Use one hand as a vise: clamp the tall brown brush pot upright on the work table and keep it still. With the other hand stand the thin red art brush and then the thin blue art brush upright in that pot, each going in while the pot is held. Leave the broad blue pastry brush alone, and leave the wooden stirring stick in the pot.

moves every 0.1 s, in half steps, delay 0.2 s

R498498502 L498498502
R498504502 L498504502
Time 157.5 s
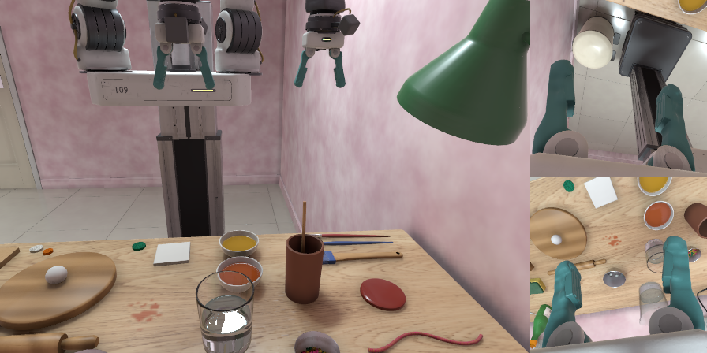C520 R465510388500600500600500509072e417421439 L528510412500600500400500491072e489412463

R498518502e500518500 L498518502e500518500
R498536502e500536500 L498534502e500536500
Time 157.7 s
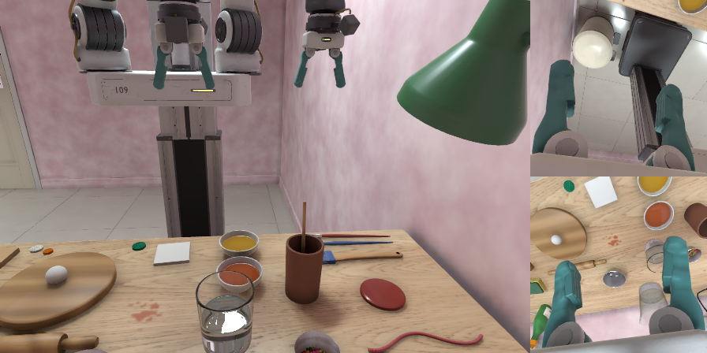C520 R465510388500600500600500509072e417421439 L528510412500600500400500491072e489412463

R498548502e500548500 L496548502e500548500
R496552502e502548498 L496552502e502548496
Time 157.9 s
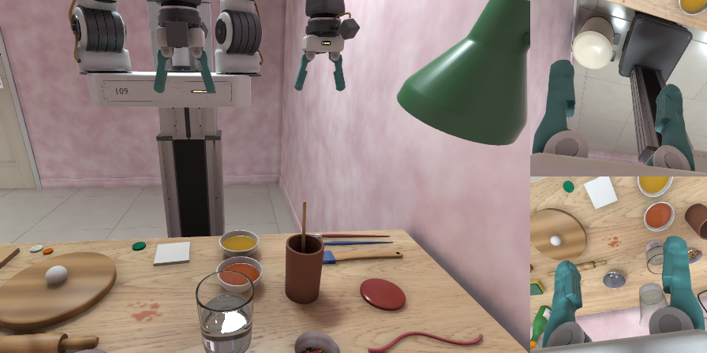C520 R465513388500600500600500509072e418422439 L528513412500600500400500491072e490413462

R496548502e500546498 L496550502e502546498
R496540502e498544502 L498540502e498544502
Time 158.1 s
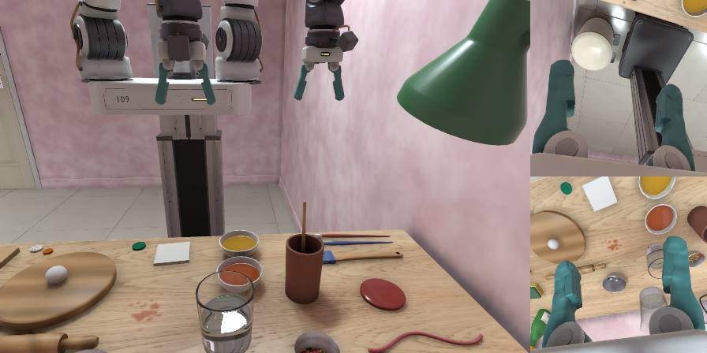C520 R465518388500600500600500509072e418427439 L528518412500600500400500491072e490418462

R498524502e496536504 L498522502e494538508
R498508502
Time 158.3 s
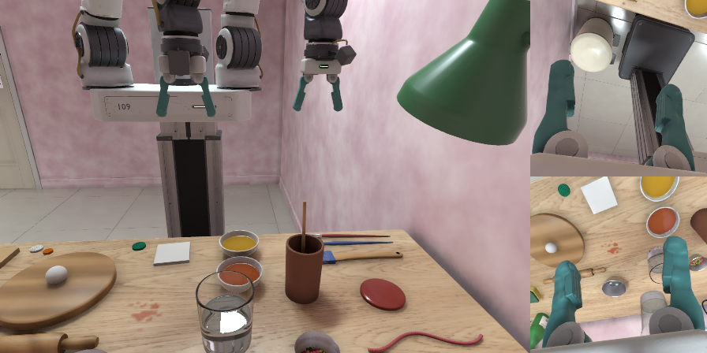C520 R465523388500600500600500509072e418432439 L528523412500600500400500491072e490423462

L498498502
hold
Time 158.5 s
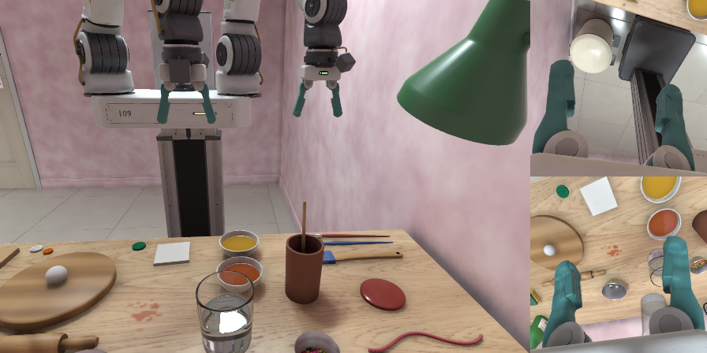C520 R465526388500600500600500509072e418436439 L528526412500600500400500491072e490427463

hold
hold
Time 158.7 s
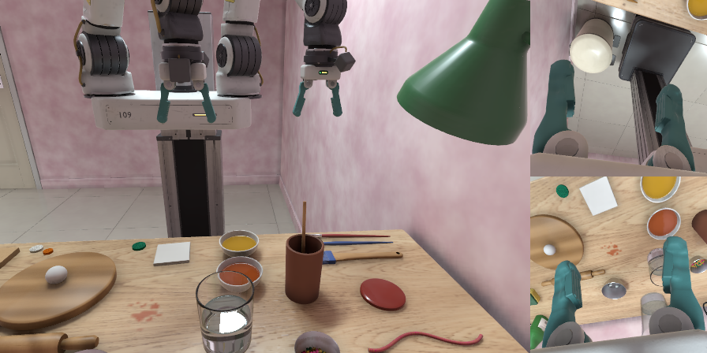C520 R465525388500600500600500509072e417436439 L528525412500600500400500491072e489427463

R512512499498508496500 L500508502500506498500
R526522499498516492500 L502516502502514496500
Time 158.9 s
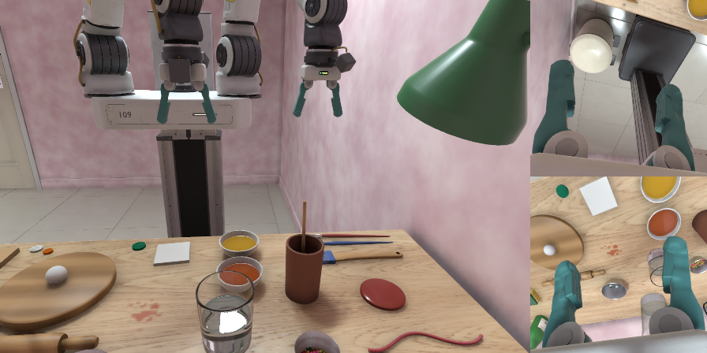C520 R465525388500600500600500509072e417436439 L528525412500600500400500491072e489427463

R538528498495526486500 L504522502504520496500
R542528498495536482500 L506522500504522496500
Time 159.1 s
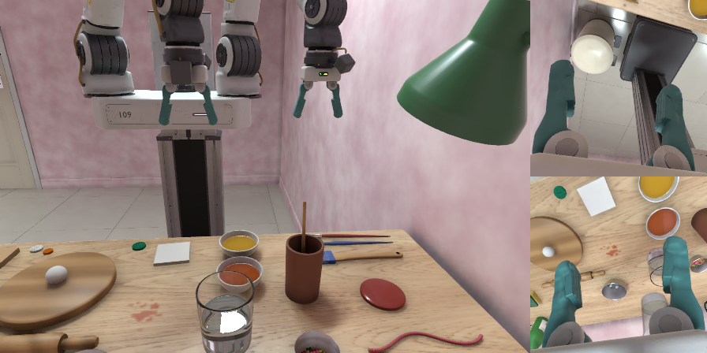C520 R466527388501600499600499506072e418437439 L528526412501600500400501494072e490427463

R544526498495544476500 L506520500502524496500
R544526500494548472500 L506520502504526496500
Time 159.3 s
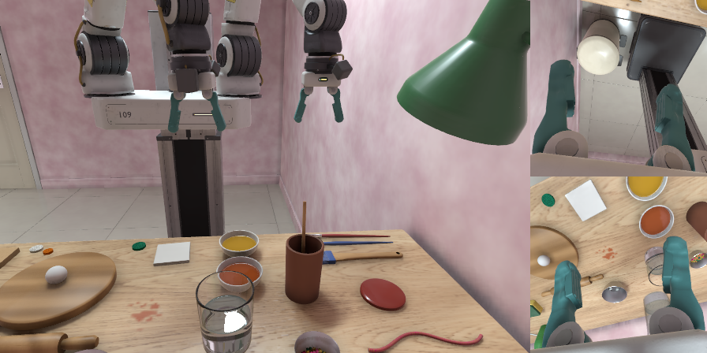C520 R470530387506600498600494496072e420438438 L529529412502600502400502501072e491428461

R544524500494550468500 L506520502504528496500
R544524500494550466500 L506524500504528496500
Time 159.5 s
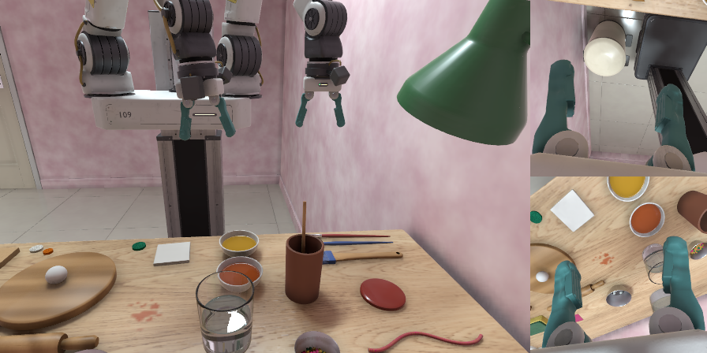C520 R475533387513599495597486481072e421439437 L530531412503600502400503509072e492428459

R542524498494550466500 L508524500504528496500
R538524498494548464500 L506526500504528496500
